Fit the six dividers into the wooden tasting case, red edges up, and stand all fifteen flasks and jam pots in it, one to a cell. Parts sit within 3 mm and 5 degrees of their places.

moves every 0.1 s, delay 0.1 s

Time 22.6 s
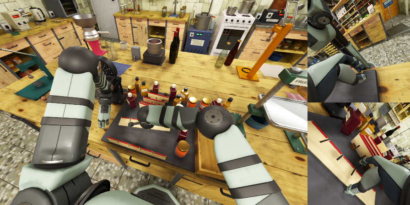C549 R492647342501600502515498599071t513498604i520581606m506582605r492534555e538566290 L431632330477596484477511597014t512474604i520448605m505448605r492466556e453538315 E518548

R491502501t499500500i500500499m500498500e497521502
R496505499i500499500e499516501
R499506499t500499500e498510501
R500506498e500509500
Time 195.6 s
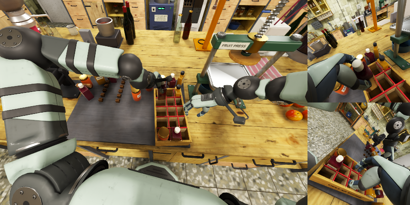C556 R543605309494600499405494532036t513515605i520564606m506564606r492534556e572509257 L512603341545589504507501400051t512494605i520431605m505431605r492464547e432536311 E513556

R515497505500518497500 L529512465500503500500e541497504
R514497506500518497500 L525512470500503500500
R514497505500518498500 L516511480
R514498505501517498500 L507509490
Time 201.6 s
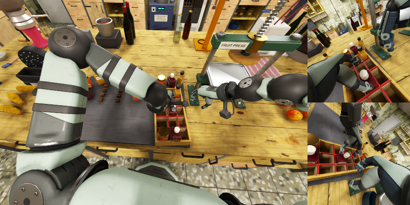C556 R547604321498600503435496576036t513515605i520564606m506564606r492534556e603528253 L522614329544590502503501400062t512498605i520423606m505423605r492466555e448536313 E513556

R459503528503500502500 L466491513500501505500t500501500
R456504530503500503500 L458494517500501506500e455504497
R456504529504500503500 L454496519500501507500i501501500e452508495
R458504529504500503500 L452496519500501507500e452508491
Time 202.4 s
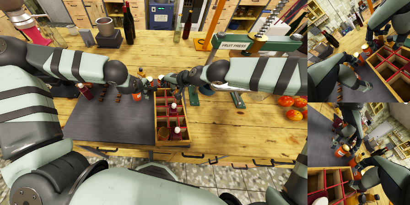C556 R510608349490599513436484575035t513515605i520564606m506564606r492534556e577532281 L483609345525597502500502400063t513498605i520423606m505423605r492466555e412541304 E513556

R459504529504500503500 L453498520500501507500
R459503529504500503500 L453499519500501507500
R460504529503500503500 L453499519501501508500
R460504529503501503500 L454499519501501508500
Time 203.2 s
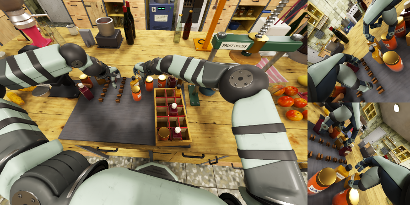C556 R476611374483596522437473573035t513515605i520564606m506564606r492534556e543554295 L444610362505600501497501400063t513498605i520423606m505423605r492466555e392551291 E513556

R482501512 L454500519500501507500
R492499506 L454500518500501508500
L455501519501501508500
L454502519501501508500
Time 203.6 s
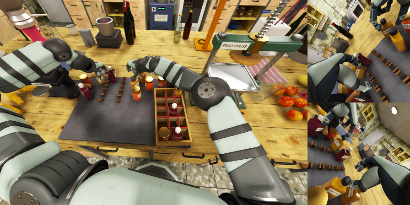C556 R469612380481595523438470572035t513515605i520564606m506564606r492534556e536559295 L423610371495600501496501400063t513498605i520423606m505423605r492466555e390554289 E513556

L454503519501501508500
R502499498501500500500 L454504519501501507500
R501499498 L454506519500501507500
R501499498 L457508518500501507500
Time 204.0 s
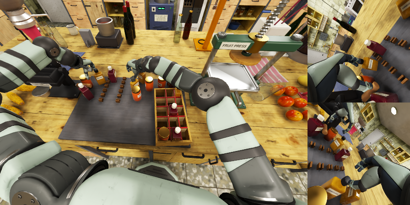C556 R469612380481595524438469572035t513515605i520564606m506564606r492534556e537558295 L402612380484599502494501400063t513498605i520423606m505423605r492466555e391554291 E513556

L461509517501501507500
L472510512501500505500
L484510506501500503500
L494506501
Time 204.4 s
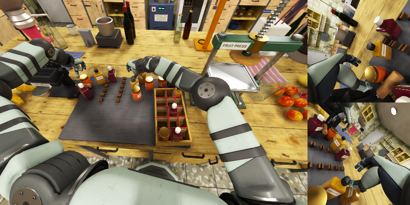C556 R469612380481595524438469572035t513515605i520564606m506564606r492534556e537558295 L386617387476597502493500400063t513498605i520423606m505423605r492466555e394556294 E513556

L499501499
hold
hold
hold
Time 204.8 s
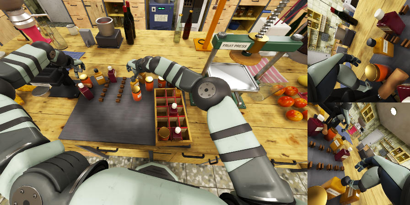C556 R469612380481595524438469572035t513515605i520564606m506564606r492534556e537558295 L385618388475597503493501400063t513498605i520423606m505423605r492466555e393556295 E513556

L501499498
R502499497
R503499497
hold
hold
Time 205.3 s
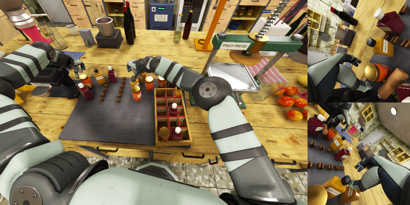C556 R470612379481595524438469572035t513515605i520564606m506564606r492534556e537558295 L385618388475597503493501400063t513498605i520423606m505423605r492466555e393556295 E513556

hold
R501505498
R502510497
R502512497
R502512498
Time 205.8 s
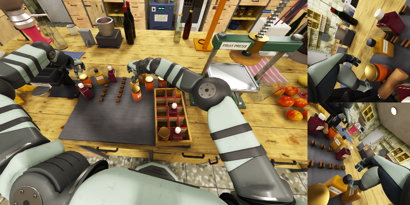C556 R470615379481595524438469572035t513515605i520564606m506564606r492534556e538560296 L385618388475597503493501400063t513498605i520423606m505423605r492466555e393556295 E513556

R501511498
R501509498t500502500i500497500m500497500
R501506498t500505500i500494500m500494500
R501503498t500505500
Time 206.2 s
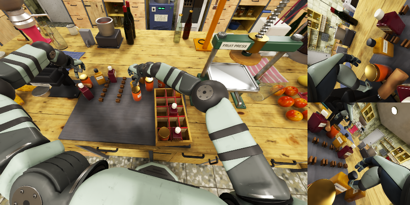C556 R470620379481595524438469572033t513516605i520562606m506562606r492534556e537563296 L385618388475597503493501400063t513498605i520423606m505423605r492466555e393556295 E513556

Rt500505500i500494500m500494500
Rt500505500i500494500m500494500
R501499498t500505500i500494500m500494500
Rt499500500i500494500m500494500
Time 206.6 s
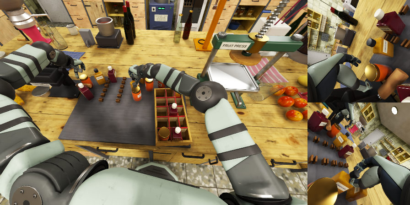C556 R470621379481595524438469572021t513521605i521554606m506554606r492534556e537563296 L385618388475597503493501400063t513498605i520423606m505423605r492466555e393556295 E513556

Rt500504499i499498499m500498499
Rt501510497i499496498m499496497r500500498
Rt502517496i499495498m499495497
Rt502516495i499493498m499493497r500500497
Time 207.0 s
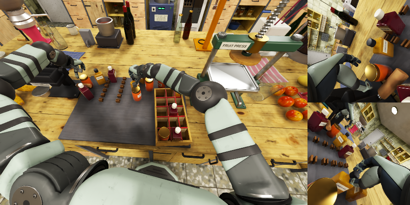C556 R470621379481595524438469572018t513522604i520553605m505553605r492534554e537563296 L385618388475597503493501400063t513498605i520423606m505423605r492466555e393556295 E513556

hold
Ri498492498r500500498
R501498498t501514496r500500498
R501491498r500500498
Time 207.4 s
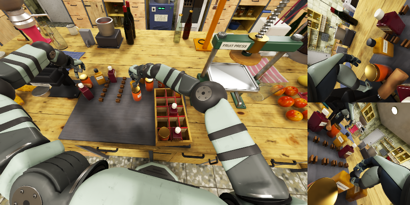C556 R470621379481595524438469572017t513523604i520554606m505553605r492534552e537563296 L385618388475597503493501400063t513498605i520423606m505423605r492466555e393556295 E513556

R501480498
R502466498r500500498
R502456497
R501453498
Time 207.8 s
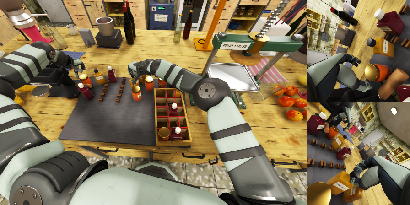C556 R470608379481595524438469572018t513523604i520553606m505553605r492534549e538555294 L385618387475597503493501400063t513498605i520423606m505423605r492466555e393556294 E513556

R502457497r499501498
R507466494500498500500
R515475489500496500500
R527479481500493500500
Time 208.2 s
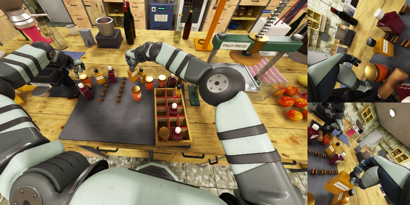C556 R472595378481595524436469571018t513523604i520553606m505553605r491535548e542545292 L385618388476597503493501400063t513498605i520423606m505423605r492466555e394556295 E513556

R536480473499491499500r500501499e547479494
R541482468499489499500e551481490
R542485467499488499500
R542487467499488499500
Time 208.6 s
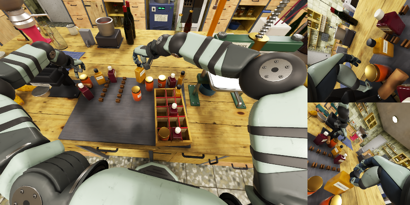C556 R487587366479596520427471561018t513523604i520553606m505553605r491536547e563535287 L385618388475597503493501400063t513498605i520423606m505423605r492466555e393556294 E513556

R541488467499487499500
R542490467499487499500
R544492467499488499500
R544494467499488499500
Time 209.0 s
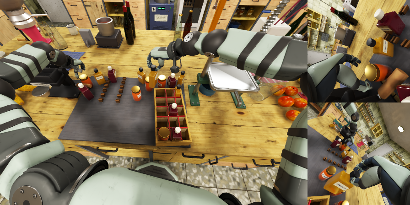C556 R504582352477596515416472547018t513523604i520553606m505553605r491536547e582531277 L385618388476597503493501400063t513498605i520423606m505423605r492466555e393556295 E513556

R544496467499487499500
R543498467499487499500
R543500468499488499500e531506477
R541506469499488499500e528508479
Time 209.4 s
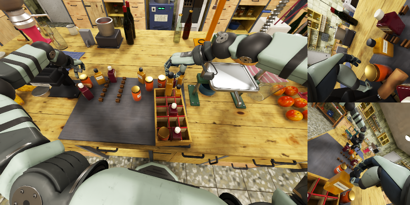C556 R525582336475596509408474529018t513523604i520553606m505553605r491536547e597531266 L385618388476597503493501400063t513498605i520423606m505423605r492466555e393556295 E513556

R538512472499489499500 Le501504503
R526521480499493500500
R514526489499496500500
R506525495
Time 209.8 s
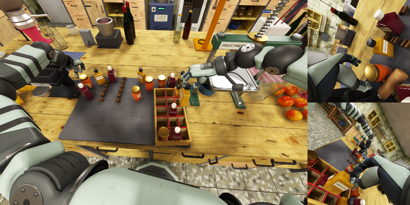C556 R536590328475597505405474518018t513523604i520553606m505553605r491536547e604535261 L384618388475597503493501400063t513498605i520423606m505423605r492466555e392557295 E513556

R502520498
R500510499
Rt500514496i499492497
R501499498
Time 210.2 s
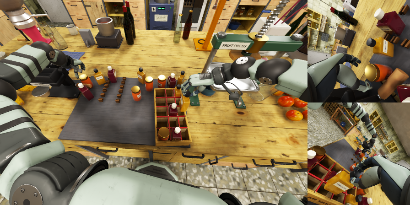C556 R537596327475597505405475518017t513523604i520553606m505553605r491536547e605537261 L385618388475597503493501400063t513498605i520423606m505423605r492466555e393557295 E513556

hold
L501500499
R501502499 L502504498
R501505499 L502509498500500501500
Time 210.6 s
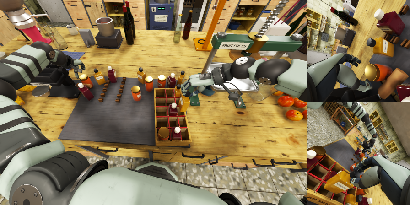C556 R537596327475597505405475518017t512523604i520553605m505553605r491536547e605537262 L385619388475597503493501400063t513498605i520423606m505423605r492466555e393558295 E513556

R500508498 L501512498
R500510498500500501500 L501512498
R501513499 L501511498
R501515499 L501509499t500499500i500501500m500502500
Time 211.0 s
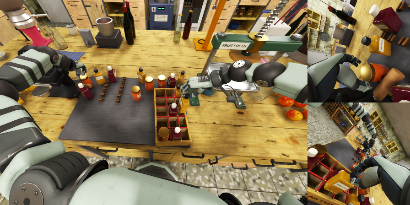C556 R537601327474597504405474518017t511523604i520553605m505553605r491536547e605539263 L385625388475597503493501400063t513498605i520423606m505423605r492466555e392560295 E513556

R501517499500500500500 L501506499t500496500i500504500m500505500
R501520498 L501502498
R501523498 L501500498t500496500i500504500m500505500
R501525498 Lt500496500i500504500m500505500
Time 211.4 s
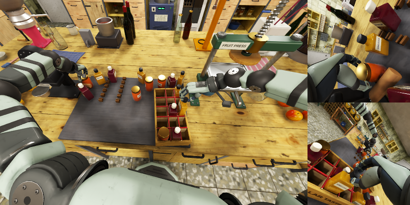C556 R537609327474597504405474518017t511523604i520553605m505553605r491536547e605542266 L385627388475597503493501400056t513495605i520427605m505428605r492466555e392560295 E513556

R501521499 Lt500496500i500505500m500505500
R501518499t501511497i499494498m500496498 Lt500496500i500505500m500505500
R500512499t500504499i500498499m500498499 Lt500496500i500505500m500505500
R500507499t500499500i500501500m500501500 Lt500501500i500502500m500500499
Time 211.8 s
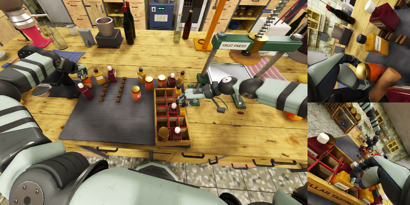C556 R537619327475597504405474518018t511522604i520553605m505553605r491536547e605546269 L385627388475597503493501400048t513492605i520431606m505432606r492466555e392560295 E513556

Lt500495500m500502499
R502501498t500499500i500501500m500501500 Lt500489499i499504499m500505498r500500498
Rt500499500i500501500m500501500 Lt501484498i499506499m500507499
Rt500497500i500503500m500503500 Lt501486498i499507499r500500497
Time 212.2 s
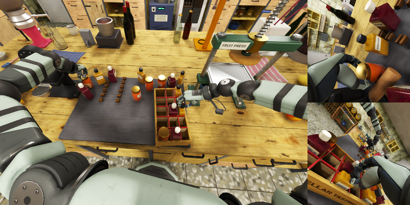C556 R537620327475597504405474518021t511521604i520555605m505555605r491536547e605546269 L385627388475597503493501400046t513490605i520432605m505433605r492466555e393560296 E513556

Rt500494500i500508500m500508500r500499502 Lt501486498i499509499m500509498
Rt501495500i500507500m500507500r500498505 Lm500509498r500500498
Rt501498500i500504500r500498507 L502498498r500500498
L503497498r500500498
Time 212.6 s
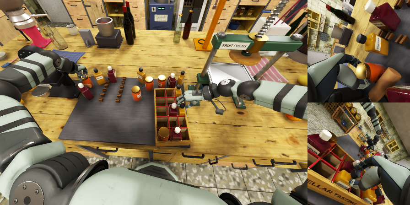C556 R537620327475597504405474518033t512516604i520562605m505562605r491534550e605546269 L385627388475597503493501400045t513490604i520433605m505433605r492466552e392560295 E513556

Rr500500504
L501498498500500500500t501485498r500500498
hold
hold
R501491498 L501489499i500508499r500499498
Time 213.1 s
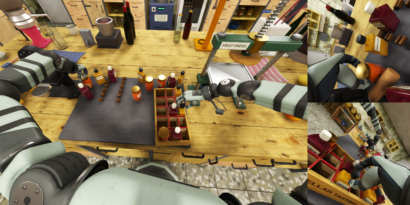C556 R537620327475597504405474518033t512516604i520562605m505562605r491534555e605546269 L385627387475597502493501400045t513490604i520433605m505434605r492466549e392560295 E513556

R501483498 L502479499
R503479497m501500500 L502465498
R507478494t500498500i500502500m501502500 L502455497
R518479487t500495500i500506500m500505500 L505453496t500485498r500499499
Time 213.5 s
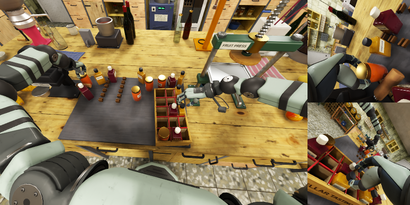C556 R538612326474597504405474518033t512516604i520562605m505563605r491534555e606542265 L386614387475597503493501400045t513490604i521433605m505434605r492465547e393555294 E513556

R529481480t500491500i500509500m500508500e517496472 L510458494
R536484476t500489500i500511500m500510500 L523465488500501500500
R536487476t500489500i500510500m500510500 L536470482500502500500
R528490480 L543477478500503500500e498492493
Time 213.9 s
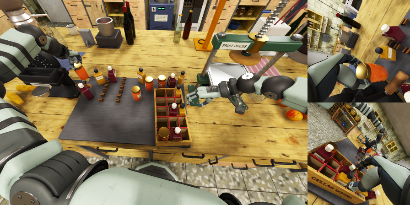C556 R550606319474596504405474518052t512507604i520572605m505572605r491534555e613541251 L392600384475597503492501400045t513490604i521433605m505434605r492464547e393549291 E513556

R518494486 L546484477500503500500e499495496
R509498494 L546489477500503500500
R503499498 L547490477500503500500
L548491476499503500500
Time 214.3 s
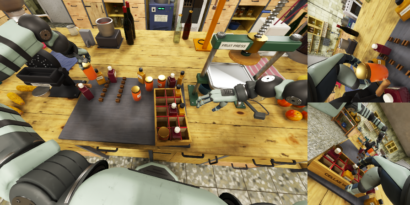C556 R557603314474596504405474518062t512502604i520577605m505577605r491534555e615541246 L415594373475597505487501401045t513490604i521433605m505434605r492464547e392546289 E513556

L548492475499503500500e512482503
L548494475500503500500e516476502
L548494475500502500500e520474503
L548495475500502499500e524473504
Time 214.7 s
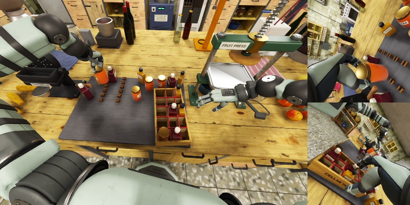C556 R556603314474597504405474518063t512501604i520577605m505577605r491534555e615541246 L436591363474597505483501402045t513490604i521433605m505434605r492464547e398536290 E513556

L548497476500503499500e527473504
L547498476499503500500
L547498476499503500500
L548498476500503500500
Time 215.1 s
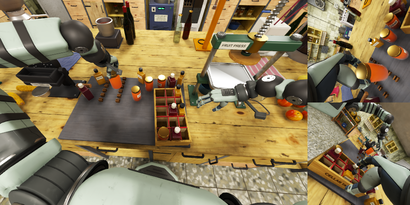C556 R556603314474597504405474518063t512501604i520577605m505577605r491534555e615541246 L457591353475597506478500402045t513490604i521433605m505434605r492464547e411526292 E513556

L548499476500503499500e540477503
L547499475500503499500e542478501
L547499475500503500500e543484502
L547501476500503500500
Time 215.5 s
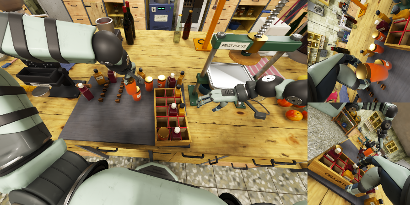C556 R556604314474596504405474518063t512501604i520577605m505577605r491534555e615541246 L478591343475596508474501403045t513490604i521433605m505434605r492464547e429517293 E513556

L547502477
L547502477500503499500
L546503476500503499500
L541504478500503500500
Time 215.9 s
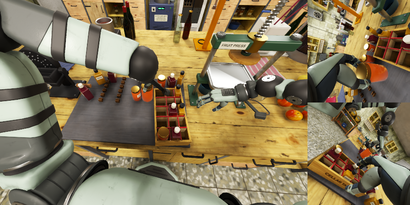C556 R556603314474596504405474518063t512501604i520577605m505577605r491534555e614541246 L496592334475597509471501404045t513490604i521433605m505434605r492464547e448513292 E513556

L535505481
L523508488500501499500
L510512494500501499500
L502515498e508509510
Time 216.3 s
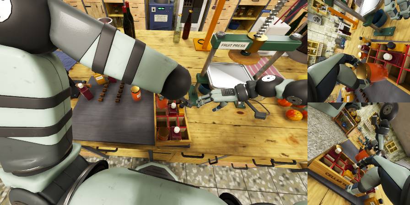C556 R556603314474596504405474518063t512501604i520577605m505577605r491534555e614541247 L510596328476597509468501405044t513490604i521433605m505434605r492464547e460514292 E513556

L499515499
L498509499
L499502498
L499499498
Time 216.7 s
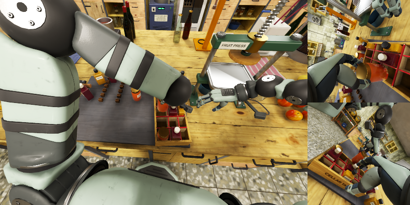C556 R556603314474596504405474518063t512501604i520577605m505577605r491534555e614541246 L510601327476597509468501405044t513490604i521433605m505434605r492464547e462516294 E513556

hold
hold
hold
R498499500 L498499500
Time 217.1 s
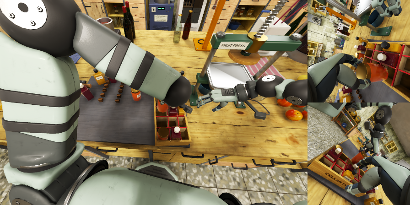C556 R556603314474596504405474518063t512501604i520577605m505577605r491534555e614541246 L510602327476597509468501405044t513490604i521433605m505434605r492464547e462516294 E513556

R497499500 L497499500
R497499500 L497499500
hold
L498499499
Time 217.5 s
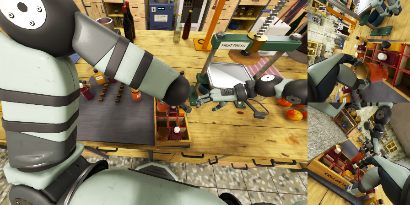C556 R556603315474596504405474518063t512501604i520577605m505577605r491534555e614541247 L510602328476597509468501405044t513490604i521433605m505434605r492464547e462516294 E513556

hold
hold
L499501499
L498504499
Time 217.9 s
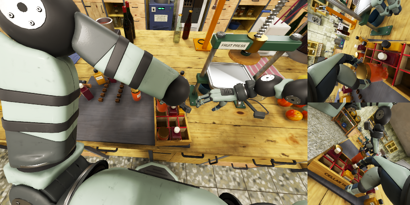C556 R556603315474596504405474518063t512501604i520577605m505577605r491534555e614541247 L509602328476597509468501405044t513490604i521433605m505434605r492464547e462516294 E513556

L498507499
L498509499
L498511499499500500500
L498513499
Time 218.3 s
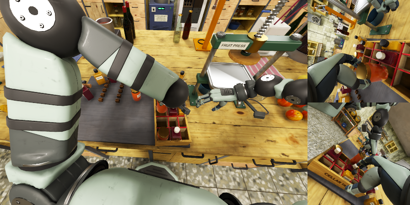C556 R556603315474596504405474518063t512501604i520577605m505577605r491534555e614541247 L509606328476597509468501405044t513490604i521433605m505434605r492464547e463518296 E513556

L499516499500500499500
L499520499
L499522499
L499524499
